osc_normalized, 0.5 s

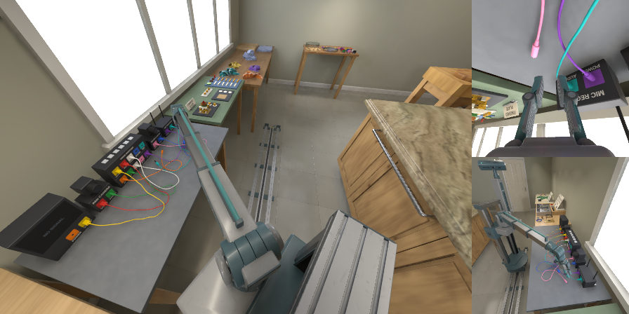R 996 -380 83, 47 -15 -87, 30 95 0, 23. Base. Camera 7 109 805, 45 -52 -73, -76 -65 0

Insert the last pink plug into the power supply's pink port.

[-0.199, -0.010, -0.073, 0.001, -0.003, -0.465, 0.53, 0.000, 0.000, 0.000]
